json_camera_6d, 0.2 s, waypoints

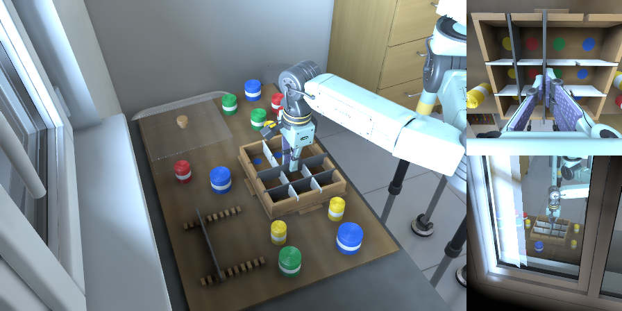R 149 21 978, 4 72 69, -33 -65 69, 3. Base. Camera 781, -7 -71 -70
{"arm": {"position": [0.149, 0.021, 0.978], "rotation": [-0.943, 0.255, -0.216, -0.332, -0.647, 0.686], "gripper": 0.003}, "base": [0.000, 0.000, 0.000]}

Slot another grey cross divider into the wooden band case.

{"arm": {"position": [0.148, 0.025, 0.982], "rotation": [-0.942, 0.267, -0.203, -0.332, -0.649, 0.684], "gripper": 0.000}, "base": [0.000, 0.000, 0.000]}
